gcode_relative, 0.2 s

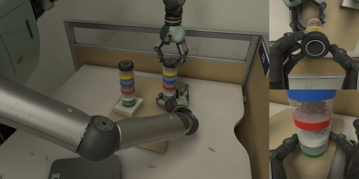R 620 106 39, -7 98 -19, 99 9 7, 51, tips 0 -36 144, 23 78 145, 0 32 146, -23 77 145. L 619 113 200, 1 0 -100, -89 45 -1, 56, tips 0 39 145, 23 -26 147, 0 -35 147, -23 -24 147. Base. Camera 468 -632 609, 0 81 -59, 100 -4 -5

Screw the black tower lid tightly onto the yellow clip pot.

T1 G91 G1 X0.0 Y0.0 Z0.0 A0.0 B0.0 C0.0 S36.1
T1 M100 (thumb) 0.0 -0.7 1.4
T1 M100 (middle) 0.0 -0.3 -1.1
T2 G91 G1 X0.5 Y-0.6 Z-0.6 A0.0 B0.0 C-18.3 S39.7
T2 M100 (thumb) 0.0 -9.6 -1.4
T2 M100 (index) 0.0 1.3 -1.2
T2 M100 (middle) 0.0 4.0 -0.4
T2 M100 (ring) 0.0 1.4 -1.3
